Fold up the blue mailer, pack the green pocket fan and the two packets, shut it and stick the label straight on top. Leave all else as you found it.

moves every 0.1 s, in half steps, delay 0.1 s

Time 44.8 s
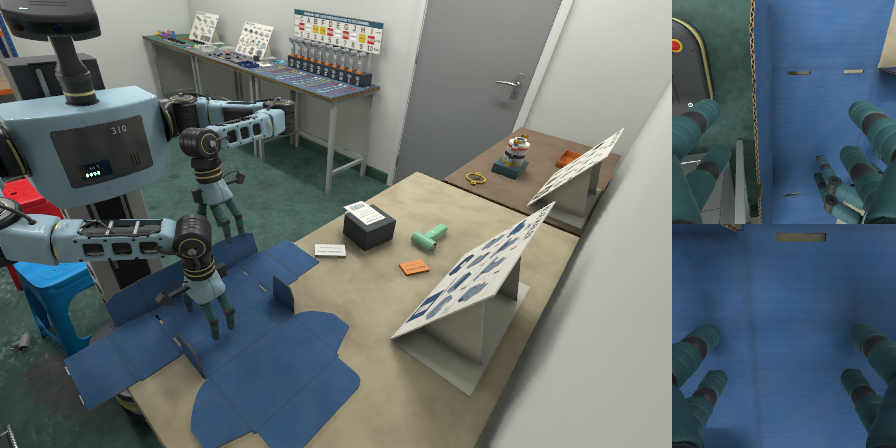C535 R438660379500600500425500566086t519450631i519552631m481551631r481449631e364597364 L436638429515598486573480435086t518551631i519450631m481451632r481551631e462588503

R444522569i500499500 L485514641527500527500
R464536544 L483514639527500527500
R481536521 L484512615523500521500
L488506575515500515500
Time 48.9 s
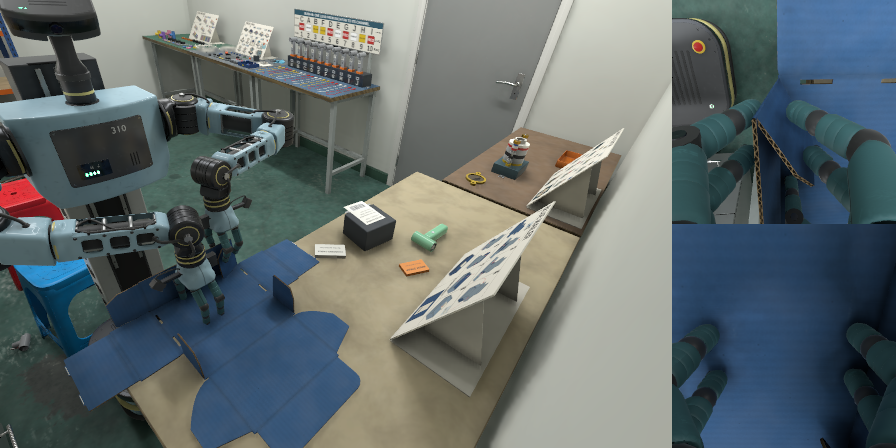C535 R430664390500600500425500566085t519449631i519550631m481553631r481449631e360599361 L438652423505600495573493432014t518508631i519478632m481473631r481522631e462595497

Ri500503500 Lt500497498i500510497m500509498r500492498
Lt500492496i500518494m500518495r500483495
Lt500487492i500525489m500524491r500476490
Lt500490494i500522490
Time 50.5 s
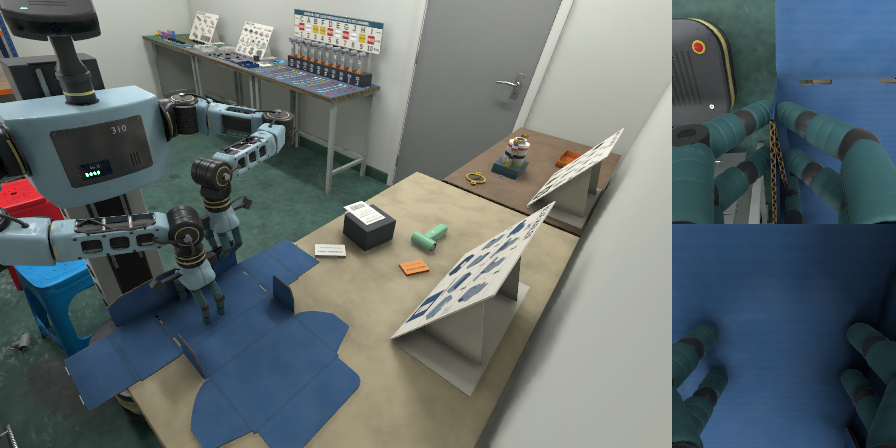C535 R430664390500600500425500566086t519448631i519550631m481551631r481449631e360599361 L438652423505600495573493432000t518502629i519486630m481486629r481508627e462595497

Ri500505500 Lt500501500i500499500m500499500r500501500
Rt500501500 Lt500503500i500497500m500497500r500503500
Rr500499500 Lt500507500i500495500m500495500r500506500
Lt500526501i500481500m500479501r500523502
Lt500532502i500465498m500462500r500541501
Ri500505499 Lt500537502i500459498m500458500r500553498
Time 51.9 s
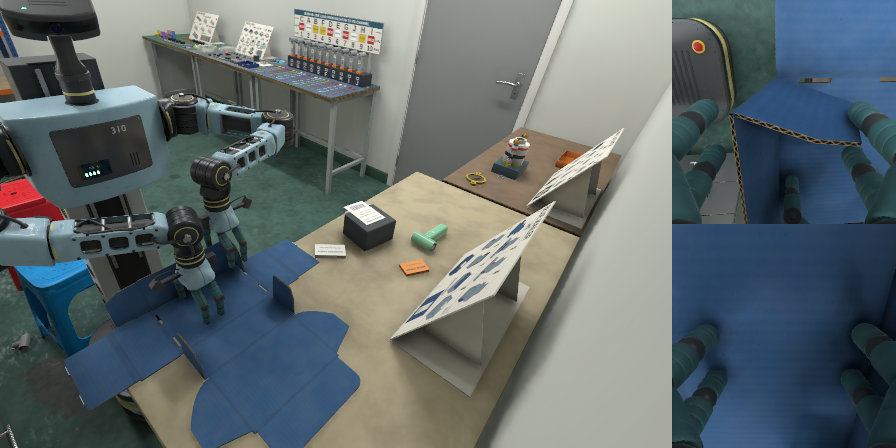C535 R430664390500600500425500566088t519449631i519553631m481551631r481449631e360599361 L438652423505600495573493432086t518551631i519449631m481449632r481552631e462595497

R498432500e498466496 L506470496
R498398500i500498500e496448494 L506440494
R488384499i500497500 L503420482500500500500
R464392494 L505432444504500502500
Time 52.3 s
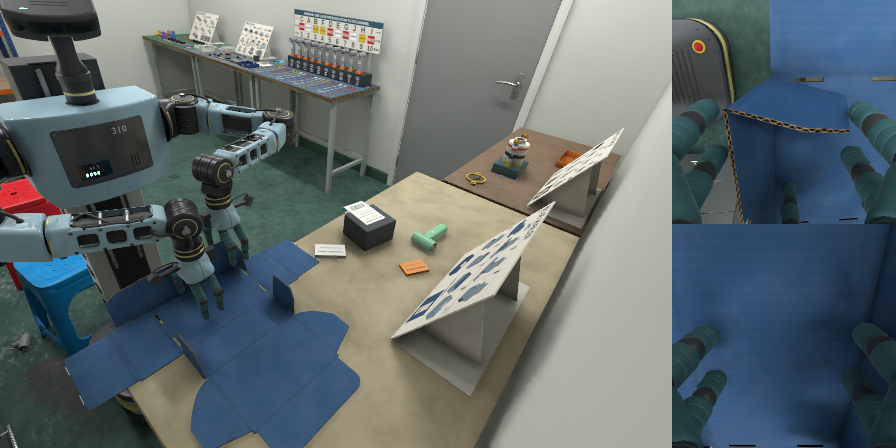C535 R430657390500600500425500566088t519449631i519554631m481551632r481448631e360596360 L439648422505600495573493432086t518551631i519449631m481449631r481551631e462593497

R437410487r500501500 L509462404506500506500
R407436477 L512496374508500508500e470494378
R383458474 L511524370508500508500
R373478483502500502500 L505562404
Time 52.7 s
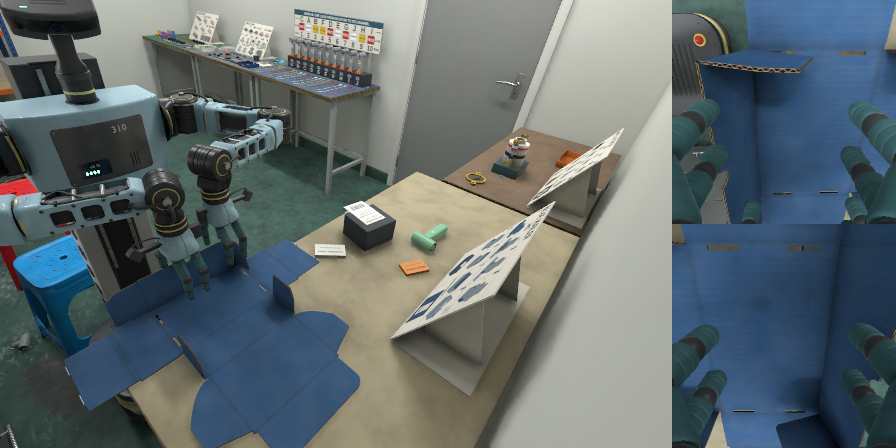C535 R423642388501600500425501566086t519449631i519551631m481551632r481449631e354589356 L441640411502600498573497432086t518551631i519449631m481449631r481551631e460590485

R368490497502502504500 L499594446
R369498509504502506500 L495616482
R371500515e405498473 L494620500
R371502517504502506500 L494600504e496540500
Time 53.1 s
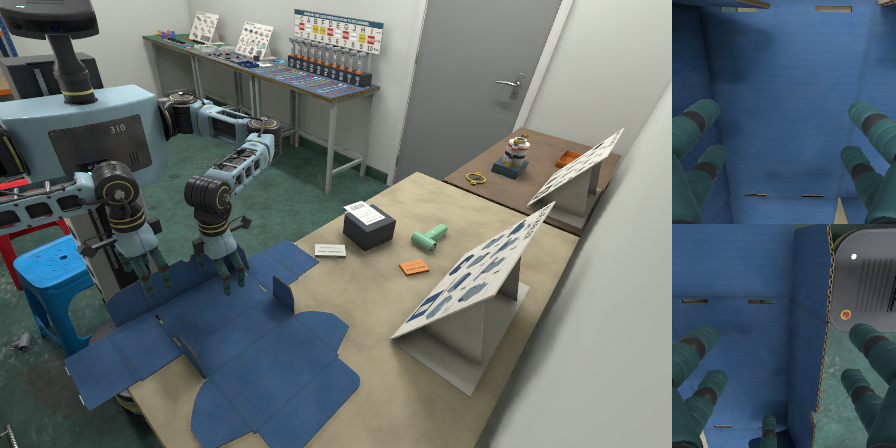C535 R404640386501600500426500567086t519449631i519551631m481551632r481449631e338588348 L441652399500600501573501432086t518551631i519449631m481449631r481551631e456595474

R369502515504502506500 L496572504
R369502515504502506500 L496540502
R377502516
R411502513
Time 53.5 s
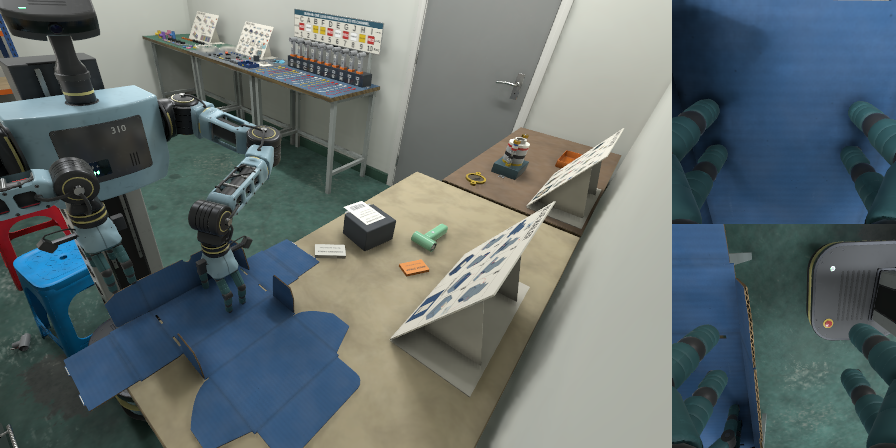C535 R385640388499600502426498568086t519449631i519551631m481551632r481449631e322588345 L441664399500600500574500432086t518551631i519449631m481449631r481551631e456600474

R450502507502500504500
Lm500499500
hold
hold
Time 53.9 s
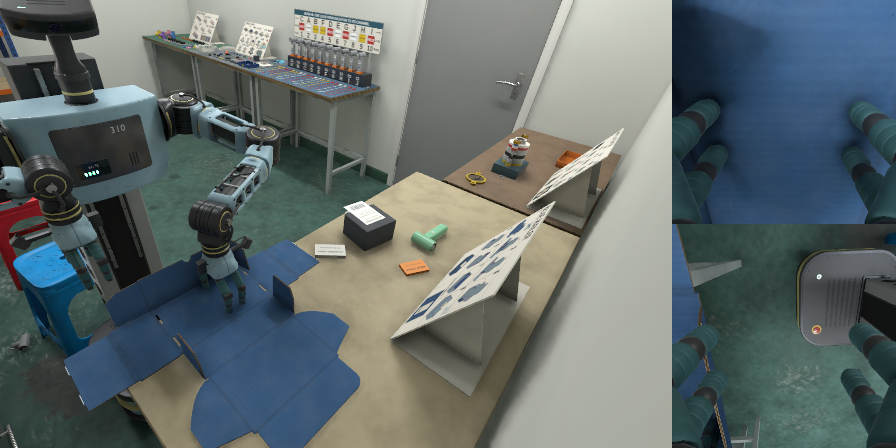C535 R374640390498600503426496568086t519449631i519551631m481551632r481449631e313589345 L441664399500600500573500432086t518551631i519449631m481450631r481551631e455600474

hold
R498524502t500506500i500494500m500497499r500505500 Lt501500501
R496546500
R502564496t500506501m500496500 Lm500499500
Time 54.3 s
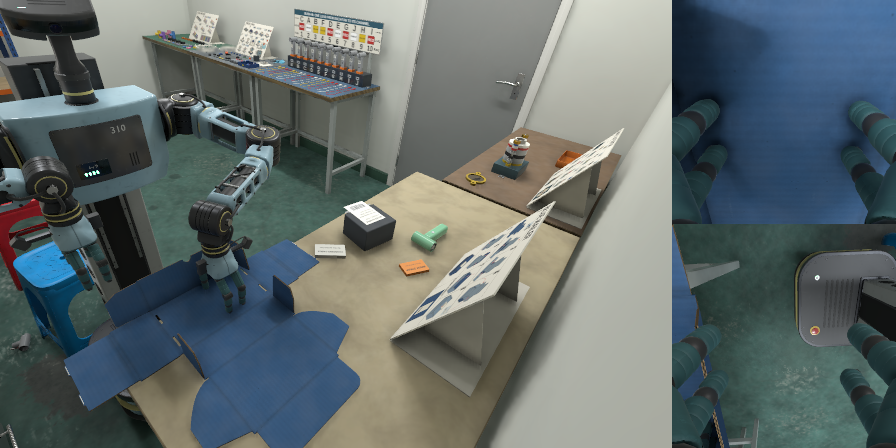C535 R373642390497600503426496568081t519452631i519549631m481549631r481451631e313589345 L441664399500600500573500432086t518551631i519449631m481449631r481551631e455600473

R513566487t500506500i500494500m500495500r500505500
R534550470496500496500t500506500i500494500m500495500r500505500
R553530453494500494500t500505500i500494500m500495500r500505500
R563514443491500489500t500505500i500494500m500495500r500505500 Lt500501500
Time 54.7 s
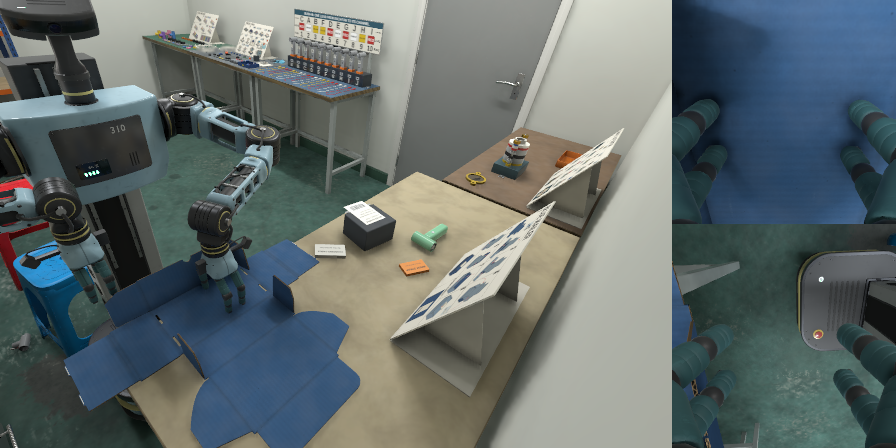C535 R376651387497600503427496568067t519459631i519542631m481544631r481456631e313593345 L441664399500600500573500432086t519551631i519449631m481449631r481551631e455600473

R565506441491500489500t500505500i500495500m500495500r500505500e522496499
R565502449489500489500t500505500i500495500m500495500r500505500e528494499
R564502459491500489500t500505500i500495500m500495500r500505500e532492500
R565500473492500492500t500505500i500495500m500495500r500505500e544498502
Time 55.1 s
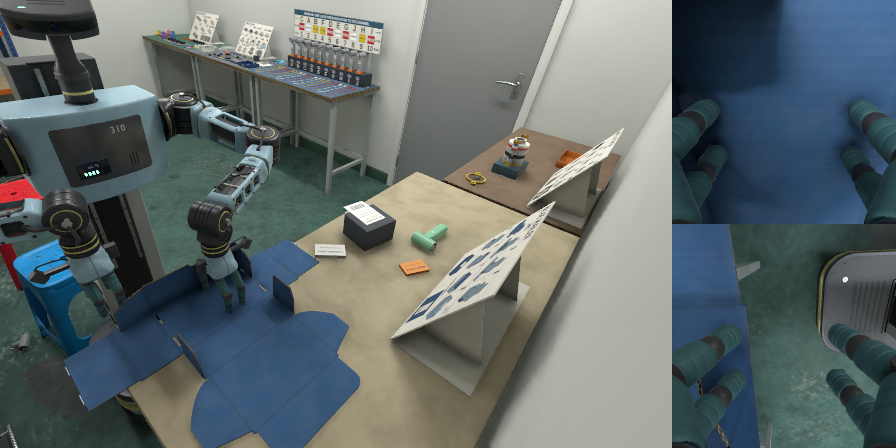C535 R386652379502600498426503568055t519465631i519537631m481539631r481465631e316593345 L441664399500600500573500432086t519551631i519449631m481449631r481551631e455600473

R565498485t500505500i500495500m500495500r500505500 Lt500501499m500498500
R564498501t500505500i500495500m500495500r500505500
R563498515t500505500i500495500m500495500r500505500
R562498535t500505500i500495500m500495500r500505500 Li500501500
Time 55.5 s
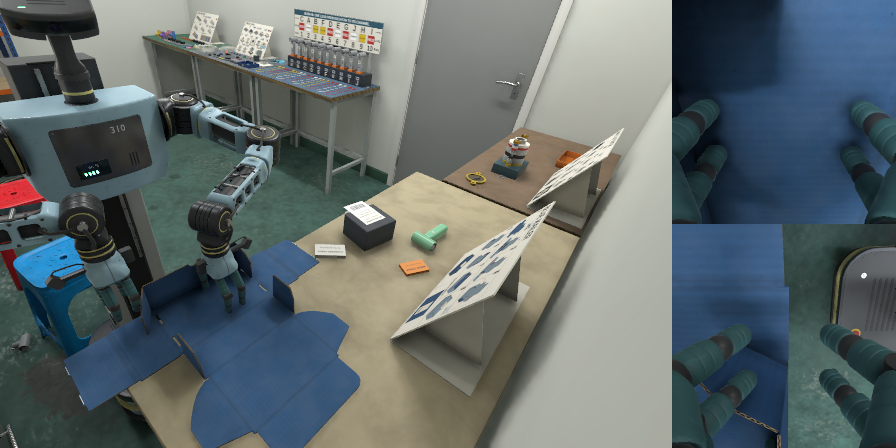C535 R396652376504600496426506567044t519471631i519531631m481534631r481473631e323593345 L441664399500600500573500432087t519552631i519449631m481449631r481551631e455600473

R560498549t500505500i500495500m500495500r500505500 Lt500499500
R549498551t500505500i500495500m500495500r500504500
R536498542t500505500i500495500m500495500r500504500
R524500531t500505500i500495500m500495500r500504500 Li500501501
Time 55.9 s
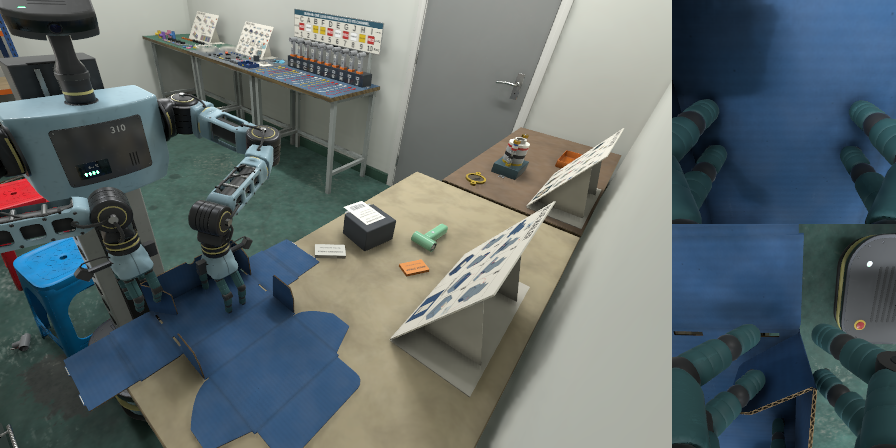C535 R404652382504600496427506568032t519477631i519526631m481529631r481478631e334594347 L441664399500600500573500432087t519551631i519449631m481449631r481551631e456600474

R517500525t500505500i500495500m500500499r500499500 Lr500501500
R513500523t500505500i500495500m500501500
R509498522t500505500i500495500
R507498524t500505500i500500499
